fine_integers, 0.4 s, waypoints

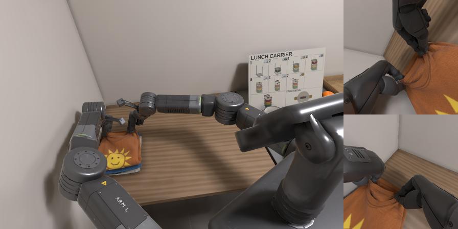R 665 90 75, -7 48 -87, 92 -30 -24, 0, tips 14 44 124, 24 45 124, 3 47 126, -10 43 56, -22 42 51. L 714 193 76, 4 34 -94, -75 63 20, 0, tips 14 -39 125, 25 -51 126, 7 -52 126, -10 -43 55, -22 -42 51. Base. Camera 30 249 764, 61 -38 -69, -56 -83 -4
66461,9028,7514,-22015,-15006,-3029,0,1428,4401,12385,2408,4488,12381,282,4713,12582,-1019,4286,5597,-2198,4193,5099,71446,19342,7578,-11935,26778,4415,0,1394,-3897,12508,2543,-5055,12583,678,-5184,12565,-976,-4344,5535,-2209,-4174,5081,0,0,0

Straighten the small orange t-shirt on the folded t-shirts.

66847,8527,7914,-22011,-15001,-3034,0,1691,6323,11546,2044,3737,12100,490,3768,12028,-1023,4288,5520,-2141,4138,5122,71778,19118,7978,-11930,26779,4414,0,1709,-6238,11596,2125,-4073,12181,568,-4218,12040,-986,-4368,5518,-2166,-4146,5115,-79,15,2
